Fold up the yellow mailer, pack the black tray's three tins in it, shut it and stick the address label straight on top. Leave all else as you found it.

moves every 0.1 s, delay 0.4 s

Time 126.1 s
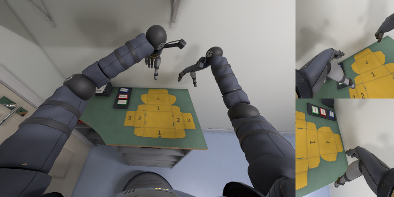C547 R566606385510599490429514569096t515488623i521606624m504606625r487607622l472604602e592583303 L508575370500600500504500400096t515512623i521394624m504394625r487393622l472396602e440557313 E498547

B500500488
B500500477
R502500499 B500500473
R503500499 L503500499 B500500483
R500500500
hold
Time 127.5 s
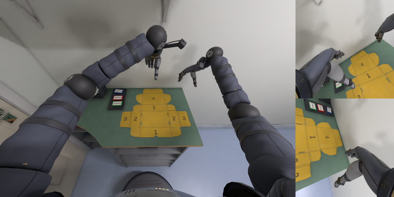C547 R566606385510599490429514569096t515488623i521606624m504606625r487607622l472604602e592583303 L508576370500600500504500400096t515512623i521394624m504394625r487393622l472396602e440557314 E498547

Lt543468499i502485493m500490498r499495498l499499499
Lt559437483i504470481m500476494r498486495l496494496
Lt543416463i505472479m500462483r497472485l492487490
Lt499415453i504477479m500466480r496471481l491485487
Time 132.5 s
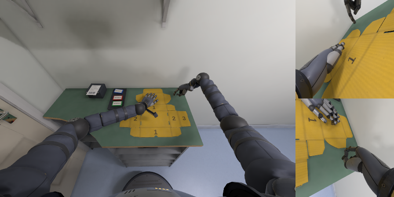C547 R566643385510599490429514569000t533578595i529610621m505540564r490538559l478537554e588596297 L502657373502594533454530417030t555396574i527356597m504347602r482355597l460377585e422600296 E498547

Le512524480
Le514523480
Le516521480
L500500500501500500500e518520480
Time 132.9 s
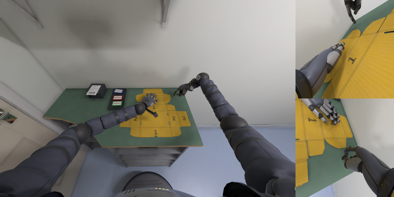C547 R566643385510599490429514569000t533578595i529610621m505540564r490538559l478537554e589596297 L502657373502594533454530417030t555396574i527356597m504347602r482355597l460377585e423606292 E498547

Le521518480
Le523517480
Le525515481
Le519510486
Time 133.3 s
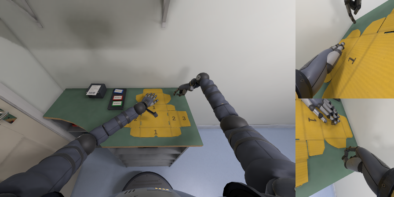C547 R566643385510599490429514569000t533578595i529610621m505540564r490538559l478537554e589596297 L502657373502594533454530417030t555396574i527356597m504347602r482355597l460377585e429616283 E498547

L500500500
hold
hold
R498505500 L499513500
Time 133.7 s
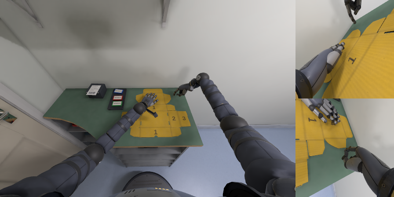C547 R566643385510599490429514569000t533578595i529610621m505540564r490538559l478537554e588596297 L502657373503594533454531417030t555396574i527356597m504347602r482355597l460377585e439623275 E498547

R497510500 L498525500
R496512500 L498524500
R496511500 L499516500
R497507500 L499515499i500503503m501500500
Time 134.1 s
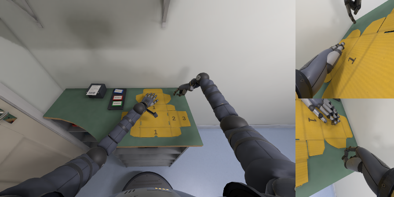C547 R566643385510599490429514569000t533578595i529610621m505540564r490538559l478537554e589596297 L502657373502594534454531417030t555396574i527356597m504347602r482355597l460377585e441624273 E498547

L499517499t502501501m501501501
L499516499i501504503m501503503
Lt502502503i501504504
Lt501502503i502504504m501504505
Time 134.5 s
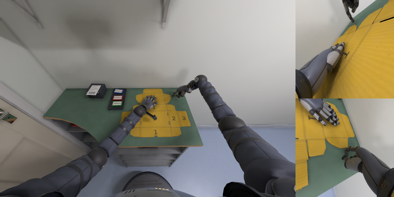C547 R564647385510599490429514569000t533578595i529610621m505540564r490538559l478537554e587598298 L501665374503594535454532417031t555396574i526354594m504345600r482355597l460377585e442625272 E498547

Lt502502503m502504504r500501501
Lt502503504i502504505m502504505
Lm502505506r500501502
R501502502 Lt503504505i502505506m502504505
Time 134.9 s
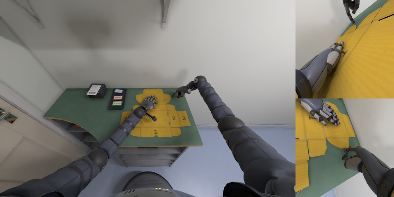C547 R564648385510599490429514569000t533578595i529610621m505540564r490538559l478537554e587598298 L502666375506593537455535418030t554394571i526353592m504344598r482355596l460377585e442625272 E498547

R501502503 Li502505507m502505506
Lt503504505i502506507m502506507r500501501
Lt503504506i502506507m502506507r500500499
Lt503505506i502508509m502507508r500500499
Lr500501501
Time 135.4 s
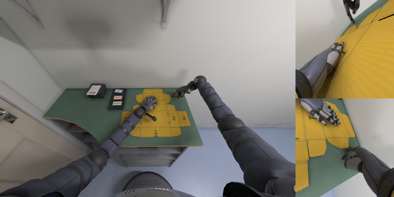C547 R564648386510599490429514569000t533578595i529610621m505540564r490538559l478537554e587598298 L502666375506593537455536418030t554394572i527354592m504344599r482354597l460377585e442625272 E498547

R499503501 Lt503505506r500500501
R497505500 Lt505505505i501508509m502506507
R495506501 Lt504505505
R494504502 Lr500500499
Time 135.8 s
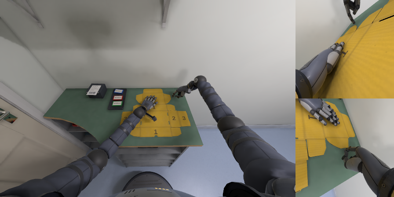C547 R564648386510599490429514569000t533578595i529610621m505540564r490538559l478537554e586598298 L502666375506593537455536418030t554395573i527355594m504345600r482355597l460377585e442625272 E498547

R494502502 Lt503505506r500499498
R494502501 Lt504505505i501508509m502505505r500500499
R495502501
Li501507507
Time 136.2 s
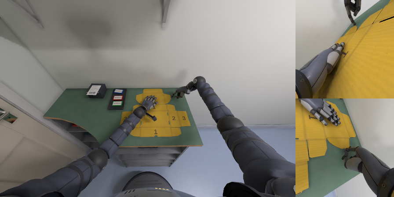C547 R563649386510599490429514569000t533578595i529610621m505540564r490538559l478537554e586598298 L502665375507592538456537418029t555396574i527356596m504346602r482355598l460377585e442625272 E498547

Ri503503499 Li501509509m502505505
Lt504504504
Ri504504498 Li502507507
Ri504505498
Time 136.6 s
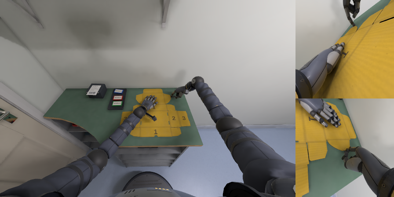C547 R561649386510599490429514569000t533578595i527608622m505540564r490538559l478537554e585599298 L502665375507592538456537418030t555396575i527356597m504347602r482355597l460377585e442625272 E498547

Ri505505498 Lt505504503
R498504501501499504500i505506498 Li501508508m502504504
R498507500504499510500i505506497
R497508500506499515500
R497507500507499517500i506508496
R497506500507499517500i507509496 Lt505504503m502504505
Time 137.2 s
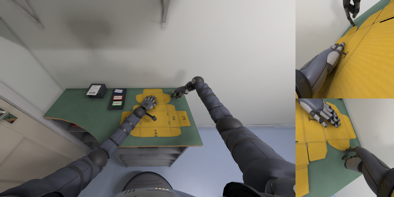C547 R561649386510599491429513569000t533578595i527607622m505540564r490538559l478537554e585599298 L502665375507592538456537418029t555396575i527356596m504347602r482355597l460377585e442625272 E498547

R496506500507498517500i507511496
R496506501507498517500i508511496
R495506501508499517500
R492503501507499515500i508511495
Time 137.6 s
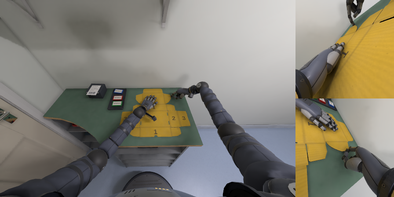C547 R560651386489599500429492570000t533578595i527605622m505540564r490538559l478537554e587603293 L502665375507592538456537418029t555396575i527356596m504347602r482355597l460377585e441625272 E498547

R488498501506498513500i508512495 Lt505504503i501509509
R487495502504498510500i507512494 Lm502504504
R489493502
R498492501500499499500i503503498 L497510497
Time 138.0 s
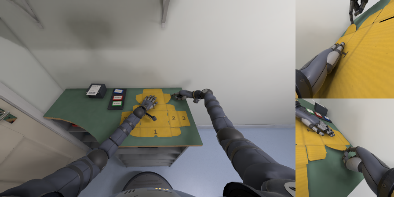C547 R560653386465593511434467568000t533578595i528607622m505540564r490538559l478537554e586608290 L501665375507592538456537418030t555396575i527356596m504347602r482355597l460377585e441626272 E498547

R510493500499499495500i503505497 L497499497
R520496498500499489500i502504498 L499488490m501504504
R524499493503498481500i495495503 L503480477497501504500t504502501
R524500488504497476500i493492504 L506481462498503502500t498498498i500505505m499499499
